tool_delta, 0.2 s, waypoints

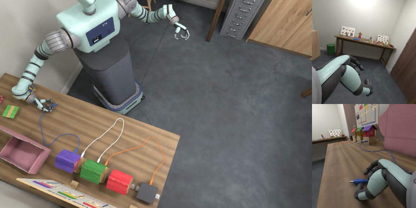R -672 1202 488, 73 64 23, 30 0 -95, 18, tips 13 17 90, 14 58 91, 5 36 63. L 167 1009 863, -5 53 -85, -100 0 5, 17, tips 14 -19 90, 14 -60 92, 5 -37 63. Base. Camera 1210, 0 92 38, 100 0 0

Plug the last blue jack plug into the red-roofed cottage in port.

R500500478500500500482t501510497i501492496m500500498 L500500500500500500501t500501500i500500500m500500501 B500500500
